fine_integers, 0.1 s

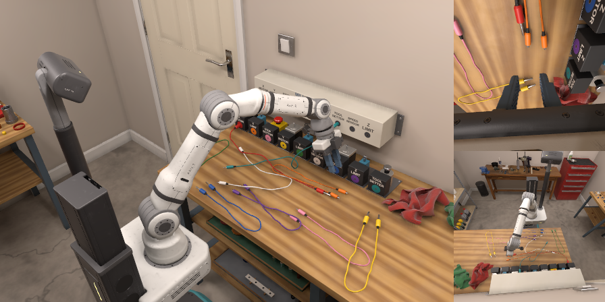R 624 -295 142, -1 -38 -93, 100 -1 -1, 30. Base. Camera -434 -910 1110, 54 60 -59, 69 -71 -9
62415,-29504,14243,20202,20061,-4013,3032,0,0,0

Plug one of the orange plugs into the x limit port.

62417,-29554,8944,20215,20058,-3974,3032,-2,1,1
